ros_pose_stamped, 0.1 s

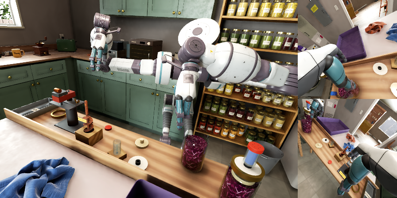R 371 -548 324, 0 0 -100, 100 0 0, 119, tips 21 -14 152, 30 130 154, 6 130 155. L 730 -134 241, 0 0 -100, -100 3 0, 59, tips 22 -3 153, 22 -109 154, 8 -54 93. Camera 1233 -229 532, -91 -4 -41, -7 100 7
right_pose: {position: {x: 0.3708, y: -0.5481, z: 0.3237}, orientation: {x: -0.707, y: -0.707, z: 0.000, w: 0.000}}
right_gripper: {position: 0.1190}
right_thumb: {thumb_x: 0.0212, thumb_y: -0.0135, thumb_z: 0.1519}
right_index: {index_x: 0.0300, index_y: 0.1295, index_z: 0.1536}
right_middle: {middle_x: 0.0057, middle_y: 0.1302, middle_z: 0.1545}
left_pose: {position: {x: 0.7302, y: -0.1340, z: 0.2412}, orientation: {x: -0.698, y: 0.716, z: -0.002, w: 0.001}}
left_gripper: {position: 0.0585}
left_thumb: {thumb_x: 0.0218, thumb_y: -0.0029, thumb_z: 0.1534}
left_index: {index_x: 0.0218, index_y: -0.1092, index_z: 0.1545}
left_middle: {middle_x: 0.0082, middle_y: -0.0544, middle_z: 0.0930}

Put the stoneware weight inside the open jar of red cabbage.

right_pose: {position: {x: 0.3707, y: -0.5477, z: 0.3239}, orientation: {x: -0.707, y: -0.707, z: 0.000, w: 0.000}}
left_pose: {position: {x: 0.7040, y: -0.1652, z: 0.2042}, orientation: {x: -0.691, y: 0.722, z: -0.002, w: 0.001}}
left_gripper: {position: 0.0441}
left_thumb: {thumb_x: 0.0218, thumb_y: -0.0138, thumb_z: 0.1534}
left_index: {index_x: 0.0218, index_y: -0.0982, index_z: 0.1545}
left_middle: {middle_x: 0.0081, middle_y: -0.0548, middle_z: 0.0932}
